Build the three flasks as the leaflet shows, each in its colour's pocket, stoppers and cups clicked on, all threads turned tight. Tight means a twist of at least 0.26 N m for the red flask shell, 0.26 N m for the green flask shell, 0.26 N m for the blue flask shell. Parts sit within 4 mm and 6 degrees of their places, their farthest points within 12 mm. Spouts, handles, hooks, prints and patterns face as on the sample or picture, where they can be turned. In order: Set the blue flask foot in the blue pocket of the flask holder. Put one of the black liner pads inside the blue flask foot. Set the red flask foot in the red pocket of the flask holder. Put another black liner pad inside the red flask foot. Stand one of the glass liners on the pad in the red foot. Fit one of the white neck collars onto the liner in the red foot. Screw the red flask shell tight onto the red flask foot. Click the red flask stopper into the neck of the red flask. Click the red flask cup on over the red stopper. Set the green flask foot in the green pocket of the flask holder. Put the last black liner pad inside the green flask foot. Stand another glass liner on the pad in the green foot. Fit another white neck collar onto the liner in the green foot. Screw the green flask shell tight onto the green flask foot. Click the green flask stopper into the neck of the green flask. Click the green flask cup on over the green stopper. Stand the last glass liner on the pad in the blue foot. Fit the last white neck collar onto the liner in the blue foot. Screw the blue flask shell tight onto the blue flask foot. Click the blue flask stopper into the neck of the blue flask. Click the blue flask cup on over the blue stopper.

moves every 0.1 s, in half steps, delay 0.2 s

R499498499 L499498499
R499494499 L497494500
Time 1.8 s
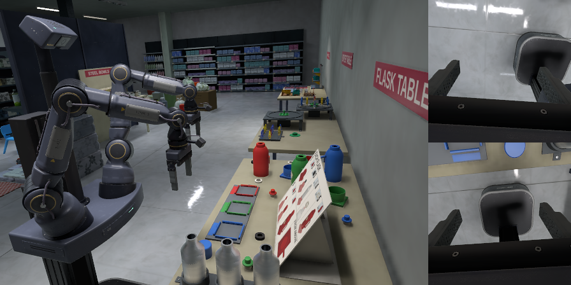C517 R464605480500600500468500405110e394521453 L468597583500600500469500405110e393516579

R496484499e500484500 L496482499e500484500
R496466499e500466500 L496466499e500466500
R497454500e500458500 L497454497e500458500
R499450499e499458499 L499448499e500458500
R499450499e499458499 L499450499e500458500
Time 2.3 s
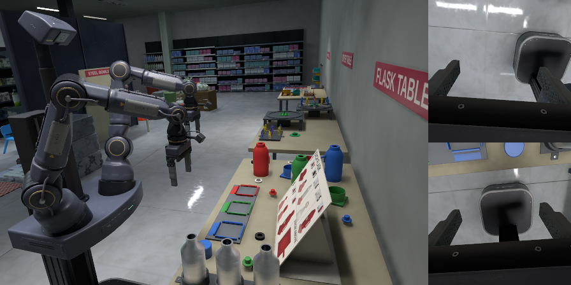C517 R464599480500600500468500405110e394515453 L468590583500600500469500405110e393510579

R497454497e500458500 L497454500e500458500
R497458497e500460500 L497458500e500460500
R497460500e500460500 L499460499e500460500
R497458500e500460500 L497458497e500460500
R499462499e501460501 L496462499e500460500
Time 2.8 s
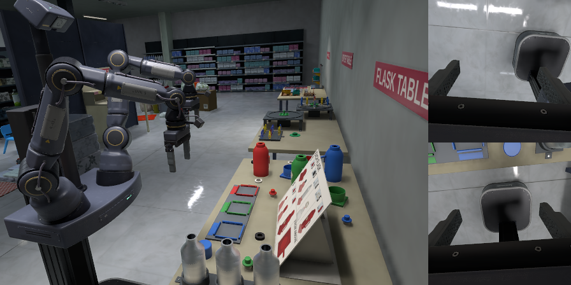C517 R464586480500600500468500405110e394504453 L468578584500600500469500405110e393498579

R499472499e504462501 L497470500e504460501
R496488499e504478501 L499486499e504476501
hold
hold
R499496499
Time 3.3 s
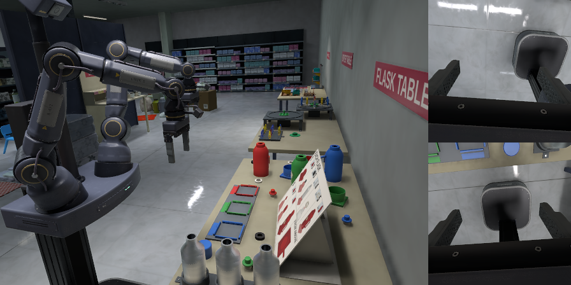C517 R464581480500600500468500405110e395496454 L468572583500600500469500405110e393491579

hold
hold
B501503500
B504508500
B508515500
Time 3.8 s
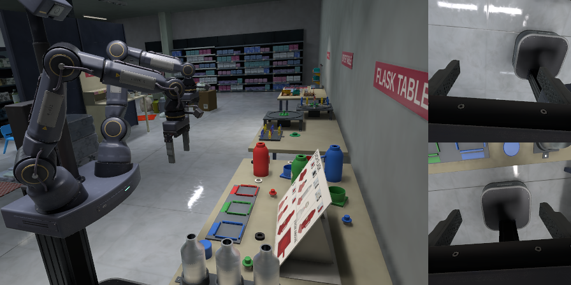C517 R464581480500600500468500405110e395496454 L468572584500600500469500405110e393491580

B511521500
B514527500
B517533501
B519539501
B522544501
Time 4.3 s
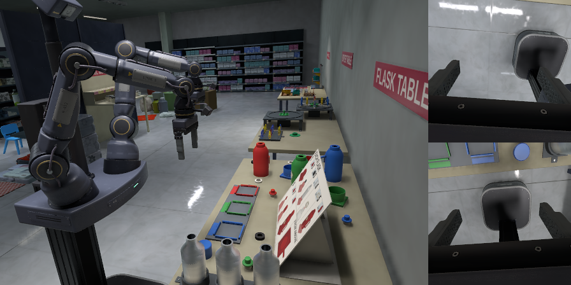C517 R474581490500600500468500405110e405496464 L478572593500600500469500405110e404491589

B524547500
B526552500
B528556501
B530560501
B530561501
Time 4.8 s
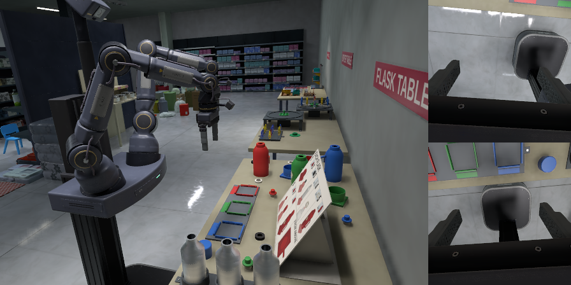C517 R495581512500600500469500405110e426496485 L499572615500600500469500405110e425491611

B532564501
B532565501
B533565501
B532563501
B531562501
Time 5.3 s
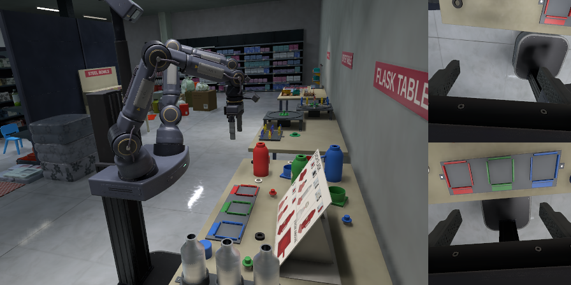C517 R523581540500600500469500405110e454496513 L527572644500600500469500405110e452491639

B531562500
B530558500
B529557501
B526553501
B524549501
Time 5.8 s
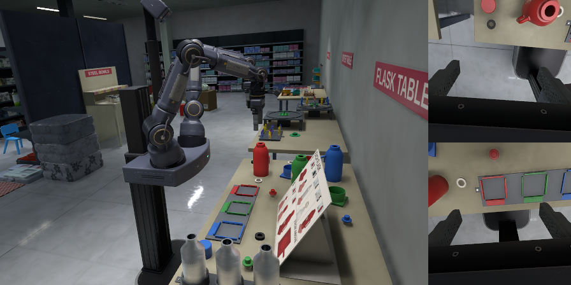C517 R549581567500600500469500405110e480496539 L553572670500600500470500405110e478491665

B522544501
B520539500
B518535500
B514529500
B512524501
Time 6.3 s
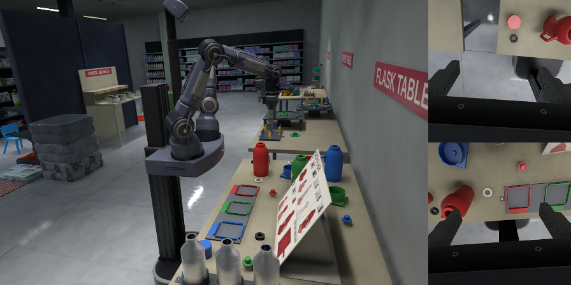C517 R568581585500600500469499405110e498496558 L571572689500600500470500405110e496491683

B508517500
B505510500
hold
hold
hold
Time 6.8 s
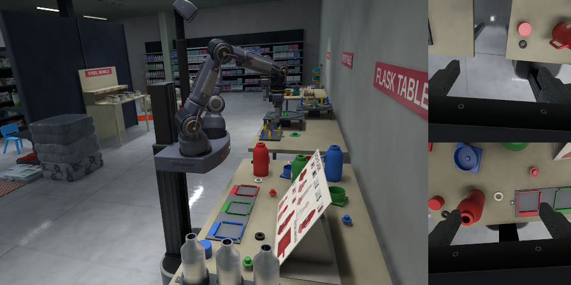C517 R574581592500600500470500405110e505496564 L577572695500600500470500405110e502491690

hold
hold
R501506501500500500491
R504518504500498500500
R514546517500496500500
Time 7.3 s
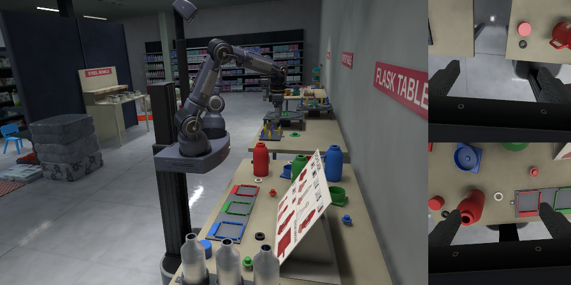C517 R574581592500600500470500405110e505497565 L577572695500600500470500405110e502491690

R524572527500494500500
R532590534501492499500
R533596535501492499500
R533602535501492499500
R532600534500492497500
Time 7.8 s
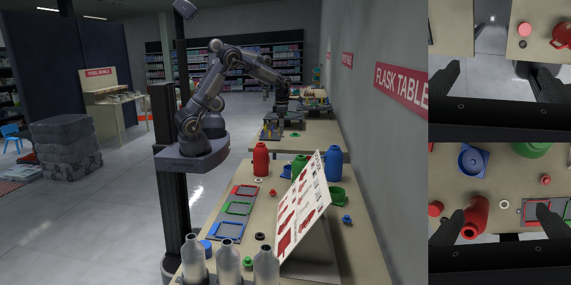C517 R581601599499600500475500403101e518505571 L577572695500600500470500405110e502491690

R530598532500494497500
R532602534500494500500
R532600534500492500500
R530604532501492499500 L497498497
R527596529501494499500
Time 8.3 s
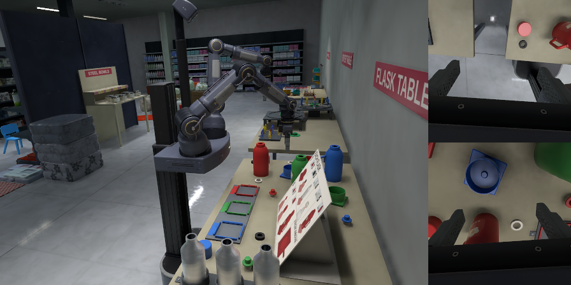C517 R590629609499600499482499402101e534524581 L577572695500600500470500405110e502491690

R523584525501494499500
R516558518
R509530508
hold
R499500499
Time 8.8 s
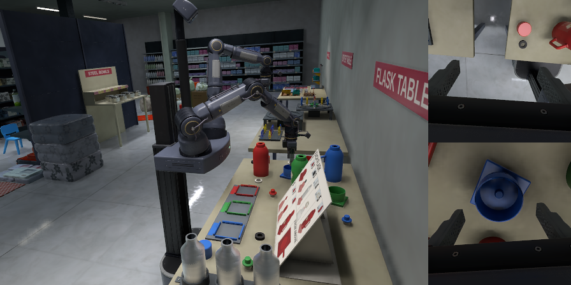C517 R596649615500600500486500401101e541542587 L577572695500600500470500405110e502491690

hold
hold
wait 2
R496496499
hold
hold
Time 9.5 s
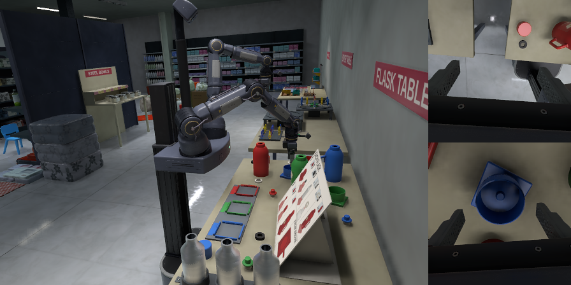C517 R596649615500600500486500401101e541541587 L577572695500600500470500405110e502491690

R497498497
hold
R499502499
R499522499
R499542499
R499554499
R500552500
